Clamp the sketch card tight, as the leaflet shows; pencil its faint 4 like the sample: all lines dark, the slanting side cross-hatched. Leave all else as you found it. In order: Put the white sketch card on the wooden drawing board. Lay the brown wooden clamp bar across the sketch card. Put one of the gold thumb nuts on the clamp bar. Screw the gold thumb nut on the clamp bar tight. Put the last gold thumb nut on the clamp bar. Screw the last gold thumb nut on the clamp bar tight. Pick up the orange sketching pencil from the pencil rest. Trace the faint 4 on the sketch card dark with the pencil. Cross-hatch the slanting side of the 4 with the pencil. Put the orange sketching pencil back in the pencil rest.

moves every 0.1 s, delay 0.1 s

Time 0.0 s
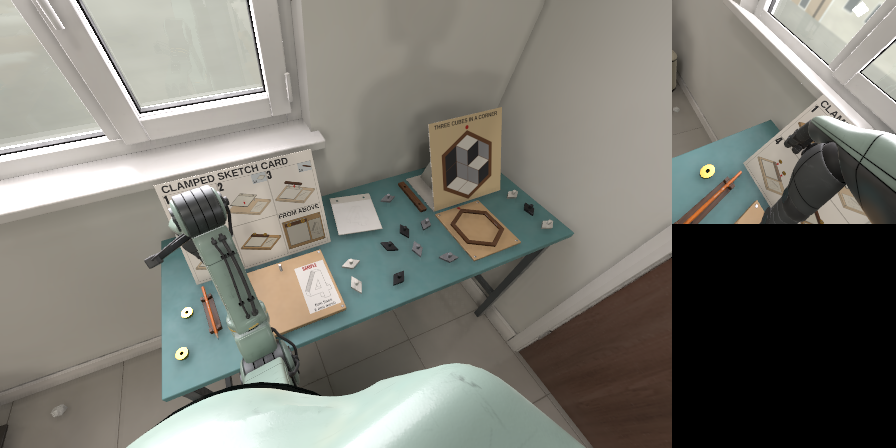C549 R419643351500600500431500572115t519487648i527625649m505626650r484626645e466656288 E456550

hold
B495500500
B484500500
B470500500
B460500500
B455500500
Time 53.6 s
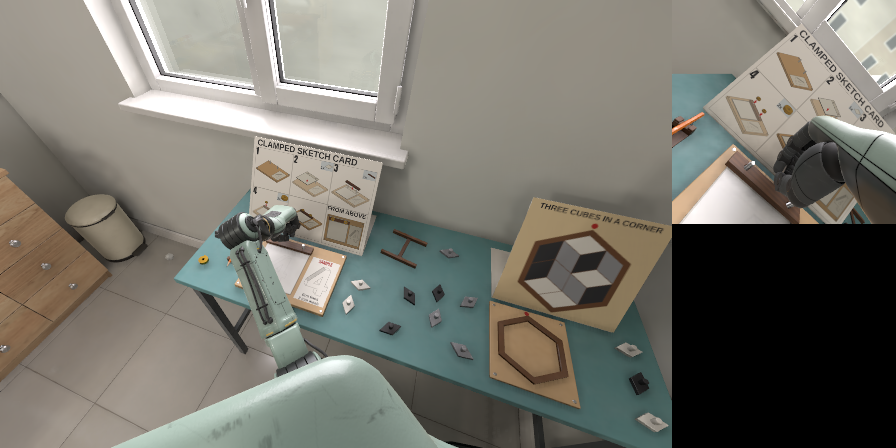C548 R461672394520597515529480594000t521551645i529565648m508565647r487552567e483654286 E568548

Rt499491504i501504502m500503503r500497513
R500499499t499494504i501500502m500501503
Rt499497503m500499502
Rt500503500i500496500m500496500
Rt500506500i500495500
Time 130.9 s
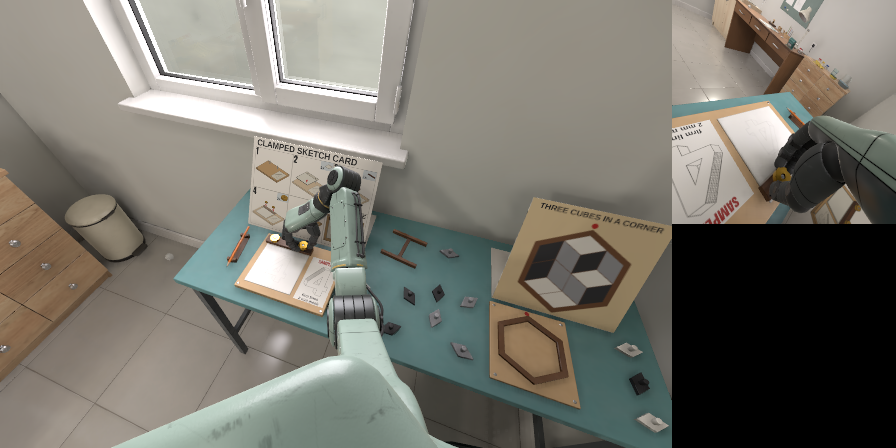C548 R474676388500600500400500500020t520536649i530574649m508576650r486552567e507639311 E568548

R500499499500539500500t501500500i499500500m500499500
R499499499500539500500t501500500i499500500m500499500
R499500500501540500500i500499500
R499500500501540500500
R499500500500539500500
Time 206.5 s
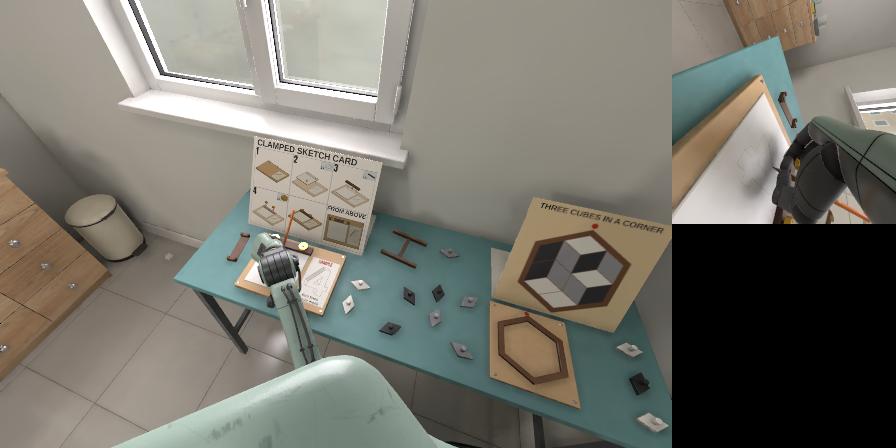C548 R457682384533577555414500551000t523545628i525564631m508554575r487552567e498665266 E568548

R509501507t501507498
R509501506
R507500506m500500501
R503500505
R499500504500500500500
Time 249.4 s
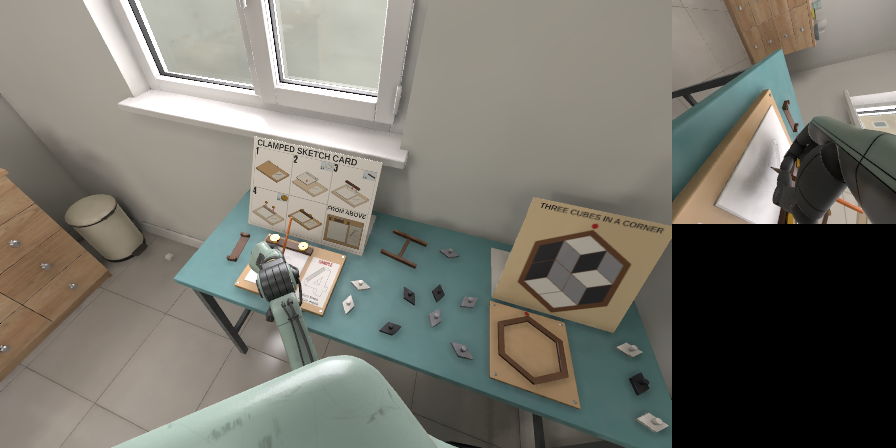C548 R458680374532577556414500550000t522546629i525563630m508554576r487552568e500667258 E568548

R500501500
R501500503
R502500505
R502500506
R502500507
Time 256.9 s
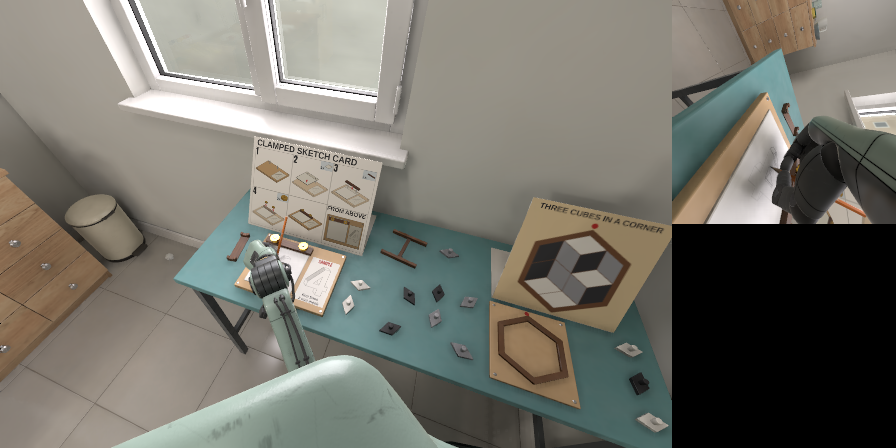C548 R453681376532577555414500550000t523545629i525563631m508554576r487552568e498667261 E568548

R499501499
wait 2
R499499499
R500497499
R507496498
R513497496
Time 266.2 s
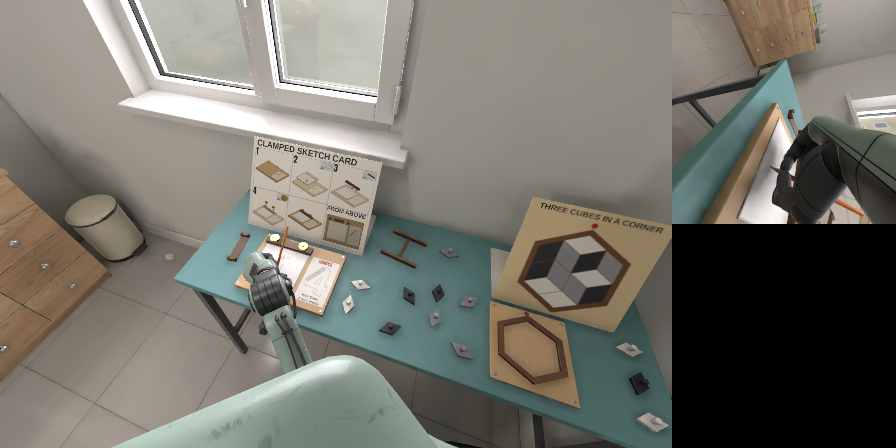C548 R455681367532577555413500550000t523545629i525563631m508554576r487552568e501668254 E568548

R503502507
R503502507
R503501506
R502502504
hold
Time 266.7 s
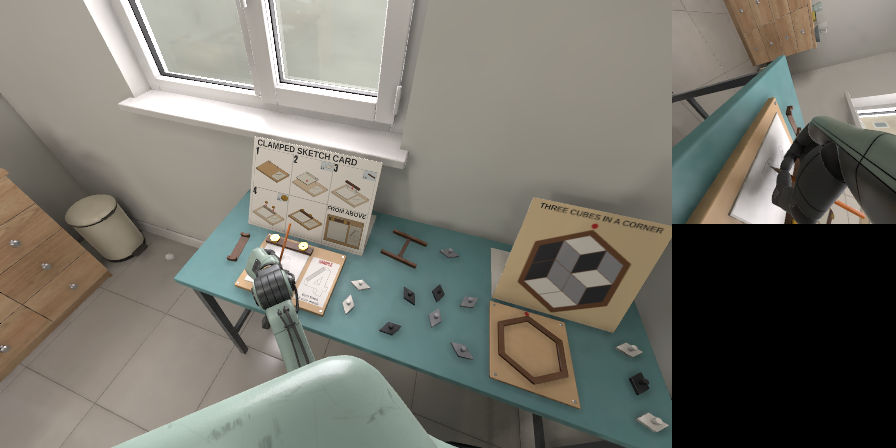C548 R456681371532577555414500550000t523545629i525563631m508554576r487552568e501668256 E568548

R500501501t503517491
R499501502
R497502502
R495502503
R493501503
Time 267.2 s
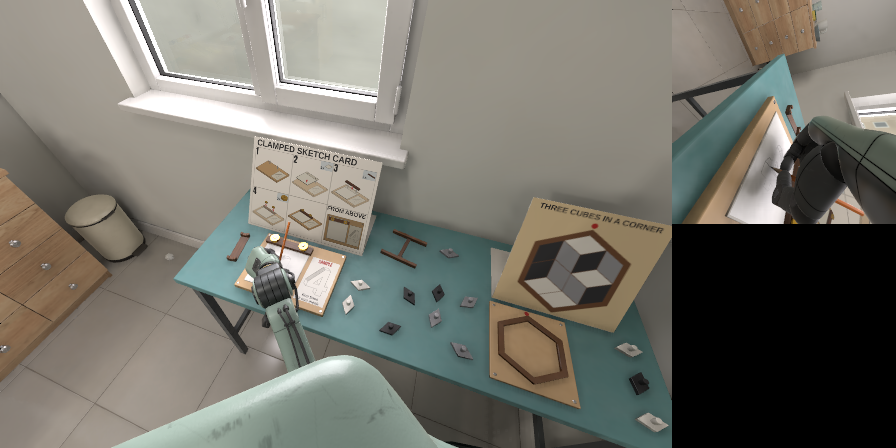C548 R456681371532577555414500550000t523545629i525563631m508554576r487552568e500668256 E568548

R492502503
R493502502
R493501502
R493502502
R493502503
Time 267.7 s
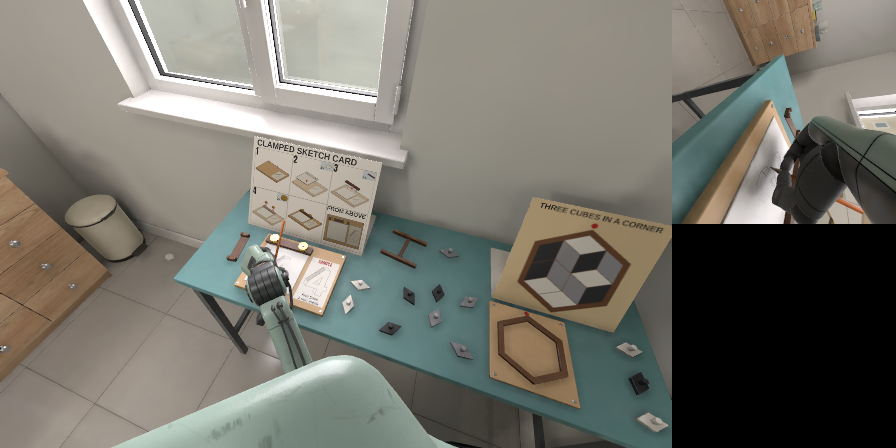C548 R452681373532577555414500550000t523545629i525563631m508554576r487552568e498667259 E568548

R493501503
R493501502
R493502502
R493502502
hold
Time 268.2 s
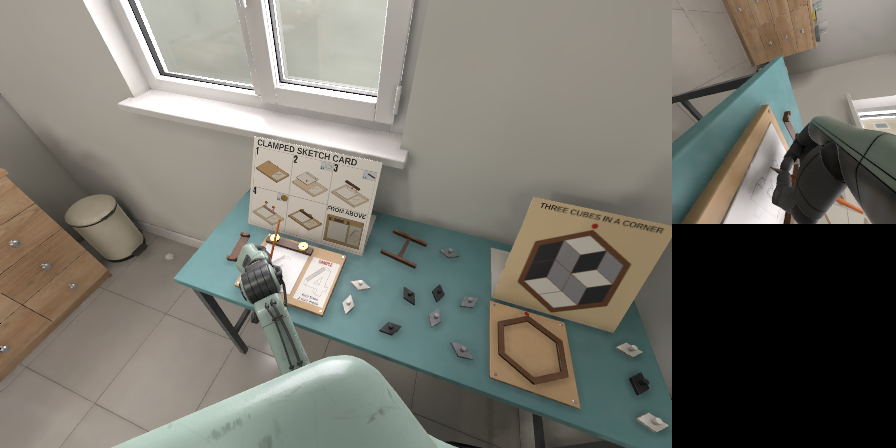C548 R449681374532577555414500550000t522545629i525563631m508554576r487552568e497667260 E568548

R498501501
hold
R500502501
R501502503
R502501505
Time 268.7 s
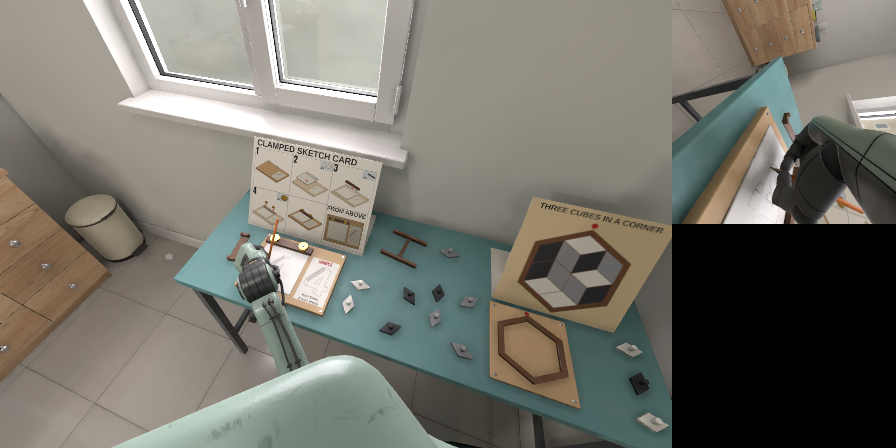C548 R448681374532577555414500550000t522545629i525563631m508554576r487552568e496666261 E568548

R503501506
R503501506
R502501506
R502501506
hold
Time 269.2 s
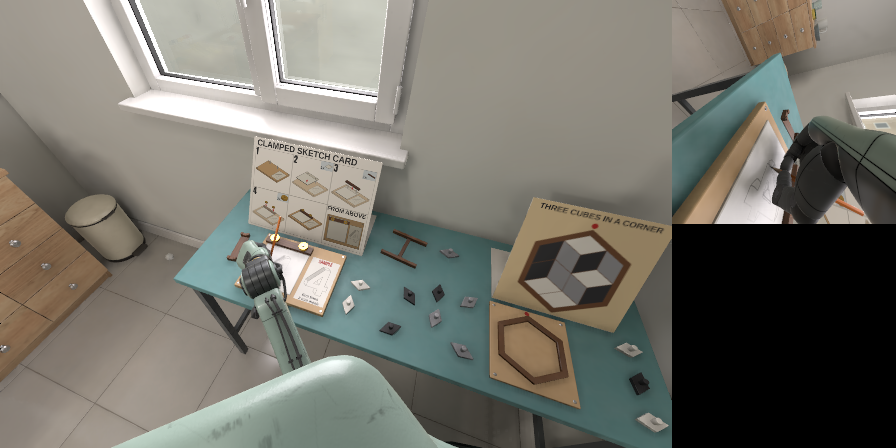C548 R449681377532577555414500550000t523545629i525563631m508554576r487552568e496666263 E568548

hold
hold
R501499501
R501497500
R503496497
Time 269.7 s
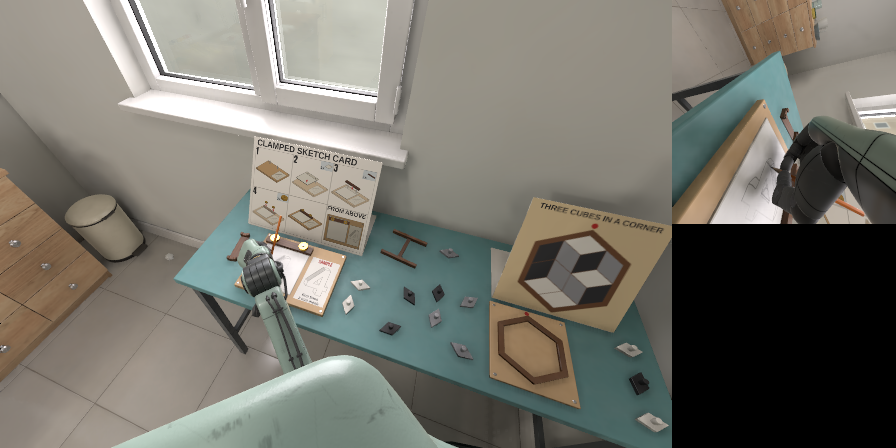C548 R449681378532577555414500550000t523545629i525563631m508554576r487552568e496666263 E568548

R506497492
R511498486
R515499481
R517500479
R516500481
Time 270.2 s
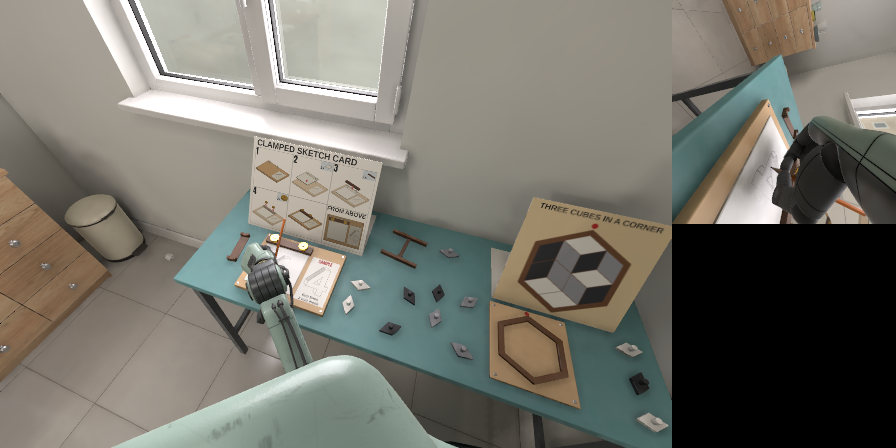C548 R454680372532577556413500550000t523545629i525563631m508554576r487552568e499667258 E568548

R511501488
R505502494
R502504498
R500505499
R500503500
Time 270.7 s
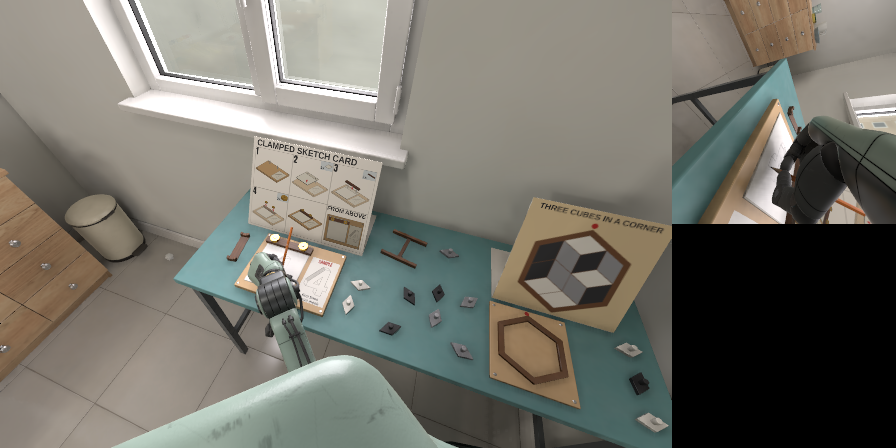C548 R459681366532577556414500550000t523545629i525563631m508554576r487552568e503669251 E568548

hold
R501502503
R502502506
R502501507
R503501507
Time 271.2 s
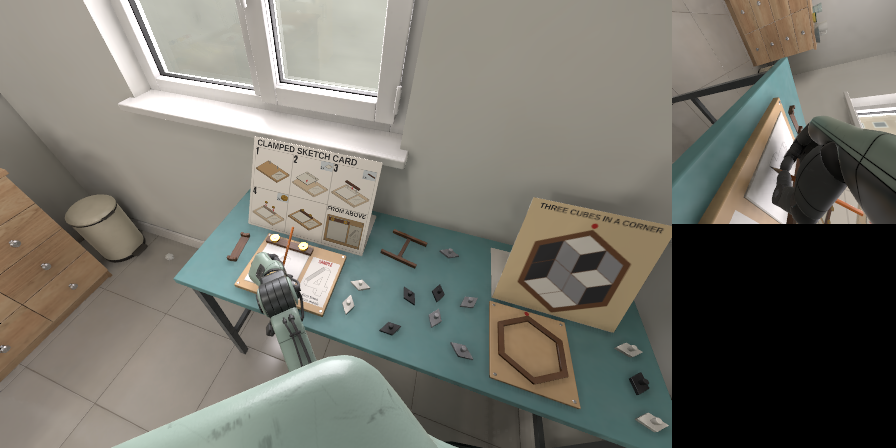C548 R459681367532577555414500550000t523545629i525563631m508554576r487552568e503669252 E568548

R503502507
R502501506
R501501504
hold
hold
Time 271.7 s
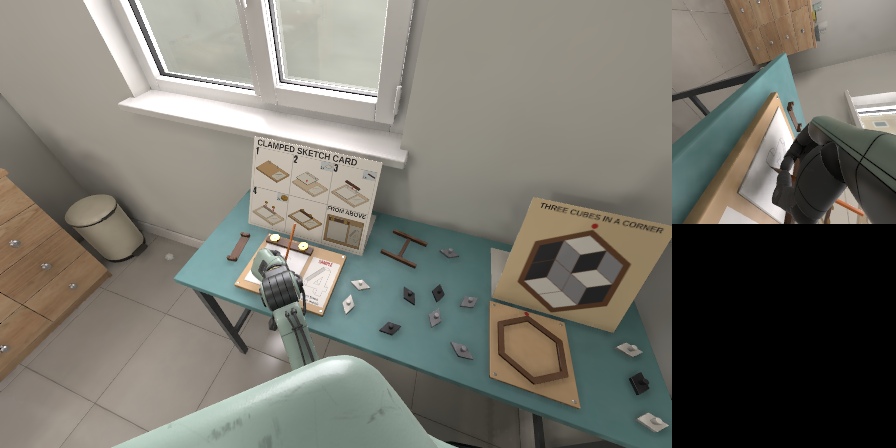C548 R460681370532577555414500550000t523545629i525563631m508554576r487552568e502668254 E568548

R501501501
R501499501
R501497501
R504496499
R506497497
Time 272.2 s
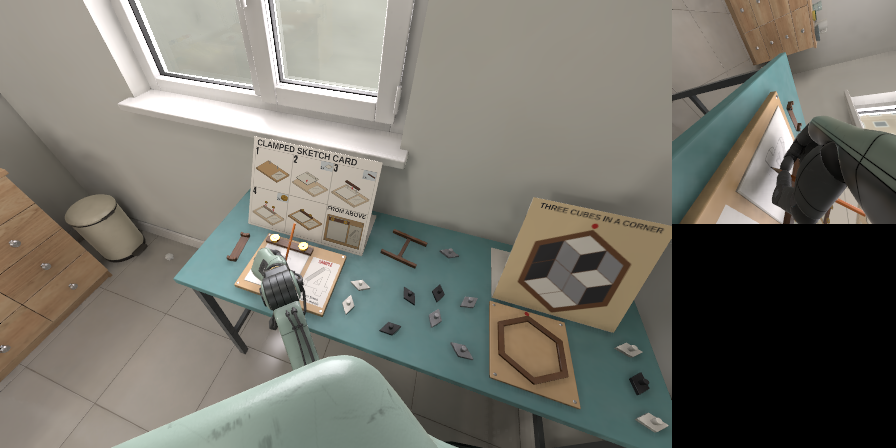C548 R460681370532577555414500550000t523545629i525563631m508554576r487552568e502668254 E568548

R506499497
R503501499
R501504500
R500505500
R500503500
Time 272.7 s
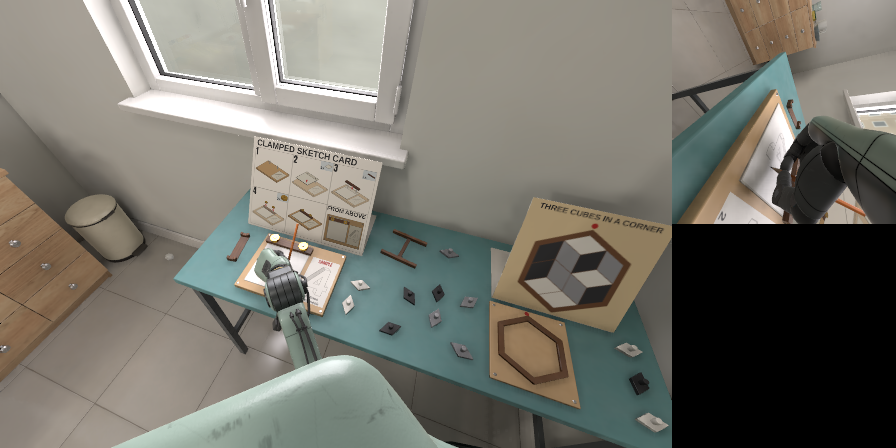C548 R463681369532577555414500550000t523545629i525563631m508554576r487552568e503669253 E568548

R499502500
R497502501
R495502501
R494502502
R494502502
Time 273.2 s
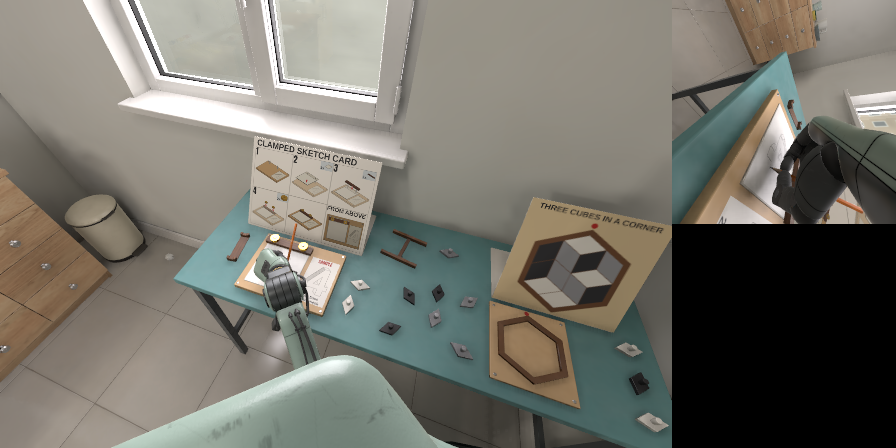C548 R462681369532577556414500550000t522545629i525563631m508554576r487552568e503669253 E568548

hold
R498501501
hold
hold
R500499500
